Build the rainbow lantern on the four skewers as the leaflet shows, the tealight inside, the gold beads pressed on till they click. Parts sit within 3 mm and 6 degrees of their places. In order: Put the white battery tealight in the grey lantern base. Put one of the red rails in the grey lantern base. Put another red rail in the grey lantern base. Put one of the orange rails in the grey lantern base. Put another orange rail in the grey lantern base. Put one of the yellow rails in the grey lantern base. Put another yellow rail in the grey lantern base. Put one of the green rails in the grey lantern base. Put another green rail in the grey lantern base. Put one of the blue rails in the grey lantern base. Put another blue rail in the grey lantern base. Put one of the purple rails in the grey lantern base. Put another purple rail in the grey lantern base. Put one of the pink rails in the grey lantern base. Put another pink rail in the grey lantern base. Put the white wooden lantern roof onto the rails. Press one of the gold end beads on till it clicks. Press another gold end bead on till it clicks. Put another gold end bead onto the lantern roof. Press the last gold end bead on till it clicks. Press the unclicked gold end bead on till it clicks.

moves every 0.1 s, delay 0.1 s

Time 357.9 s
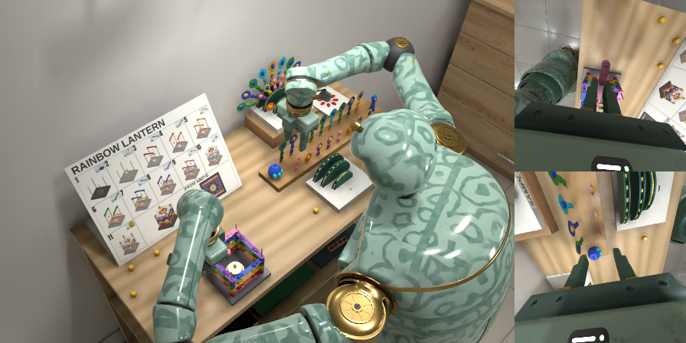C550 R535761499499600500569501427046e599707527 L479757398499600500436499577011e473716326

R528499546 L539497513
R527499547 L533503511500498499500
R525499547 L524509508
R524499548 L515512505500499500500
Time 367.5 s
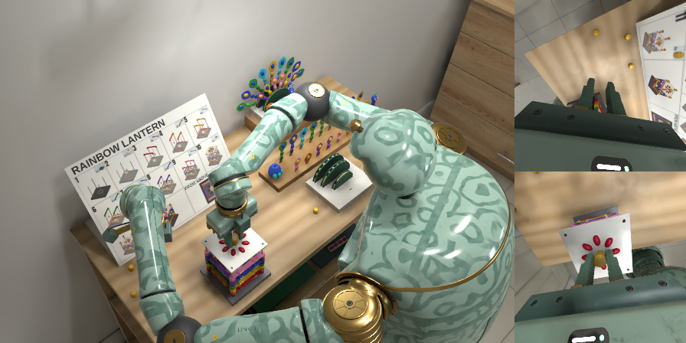C550 R492758415500600500575500567022e537698471 L446767408500600500488500599022e471731343

R501508500
R501505500
hold
R501500500
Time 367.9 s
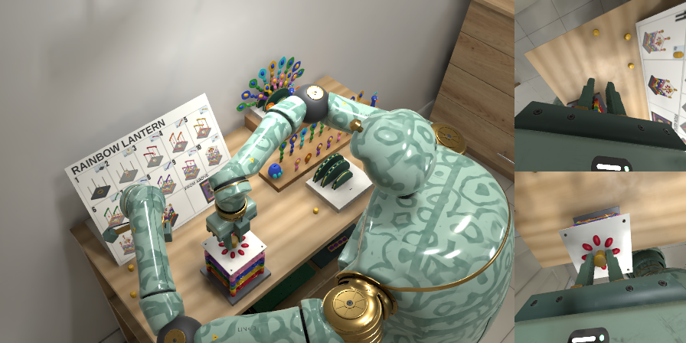C550 R492761415500600500575500567022e537700471 L446767408500600500488500599022e471731343

hold
hold
R500503500
R500507500
R501507500
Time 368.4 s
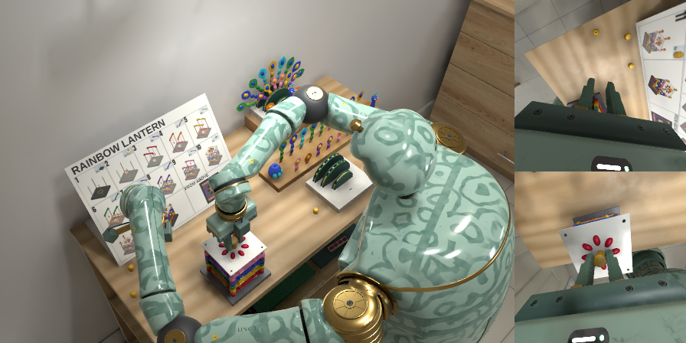C550 R492762416500600500575500567022e537701471 L446767408500600500488500599022e471731343

R501505500
R500504500
R500503500500500500514
R501502500
